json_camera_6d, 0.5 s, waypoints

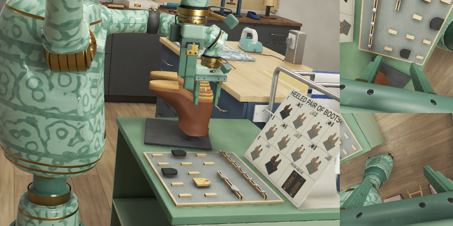R 34 -79 1242, -10 95 28, 8 29 -95, 110. L 118 -40 1878, -11 95 29, -94 0 -34, 60. Base. Camera 702, 10 -95 -28
{"right": {"position": [0.034, -0.079, 1.242], "rotation": [0.991, 0.075, 0.107, 0.081, 0.289, -0.954], "gripper": 0.110}, "left": {"position": [0.118, -0.040, 1.878], "rotation": [0.318, 0.313, -0.895, -0.942, -0.004, -0.336], "gripper": 0.060}, "base": [0.000, 0.000, 0.000]}

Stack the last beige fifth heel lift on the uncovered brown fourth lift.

{"right": {"position": [0.035, -0.079, 1.242], "rotation": [0.991, 0.075, 0.107, 0.081, 0.290, -0.953], "gripper": 0.110}, "left": {"position": [0.111, 0.040, 1.782], "rotation": [0.837, 0.243, -0.490, -0.537, 0.188, -0.823], "gripper": 0.060}, "base": [0.000, 0.000, 0.000]}
